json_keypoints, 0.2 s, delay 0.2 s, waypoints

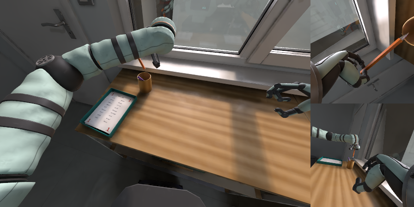R 447 -301 193, -2 71 -70, 70 52 50, 19, tips 14 17 91, 14 61 92, 5 37 62. L 693 164 242, 17 91 -39, -98 18 0, 0, tips 16 -28 91, 19 -45 92, 6 -37 53. Base. Head 6 36. Camera 235 7 451, 59 9 -80, 10 -99 -3
{"right": {"points": [450.1, -385.9, 277.8, 433.5, -310.7, 183.7, 460.8, -290.5, 203.2], "thumb": [13.9, 17.3, 90.7], "index": [13.7, 61.2, 91.8], "middle": [5.2, 36.8, 62.2]}, "left": {"points": [673.1, 55.0, 288.5, 683.0, 165.5, 241.8, 702.9, 161.9, 241.7], "thumb": [15.9, -28.2, 91.0], "index": [18.7, -44.7, 92.5], "middle": [5.6, -37.4, 52.7]}, "base": [0.0, 0.0, 0.000], "head": [0.107, 0.628]}

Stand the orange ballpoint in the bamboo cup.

{"right": {"points": [450.3, -386.5, 277.7, 432.7, -310.6, 184.3, 460.5, -290.5, 203.8], "thumb": [13.9, 17.1, 90.7], "index": [13.5, 61.3, 91.8], "middle": [5.2, 37.0, 62.7]}, "left": {"points": [672.8, 48.3, 221.9, 681.5, 158.9, 175.1, 701.7, 155.4, 175.0], "thumb": [17.4, -36.3, 87.1], "index": [17.3, -38.0, 88.0], "middle": [5.6, -37.4, 53.1]}, "base": [0.3, 0.2, 0.000]}
